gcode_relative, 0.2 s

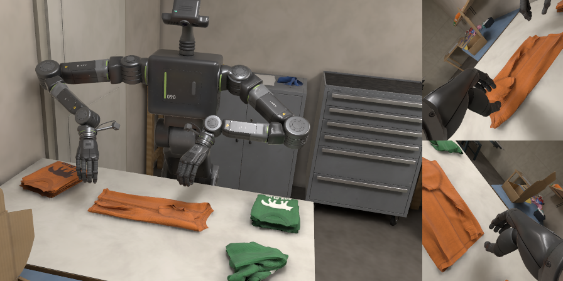R 391 -251 871, 11 4 -99, 92 37 12, 32, tips 15 23 124, 21 71 125, 4 70 125, -12 71 121, -27 73 109. L 334 81 876, 12 -5 -99, -88 46 -13, 33, tips 15 -23 124, 21 -71 125, 4 -71 126, -13 -72 122, -27 -73 110. Base. Camera 1698 307 1590, -92 -10 -37, -13 99 7

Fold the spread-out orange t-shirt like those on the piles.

T1 G91 G1 X7.2 Y-4.9 Z-2.0 A-0.4 B0.9 C7.3 S32.9
T2 G91 G1 X0.3 Y-17.8 Z-1.0 A0.5 B1.5 C-6.1 S33.0
T2 M100 (middle) 0.0 0.1 -1.1
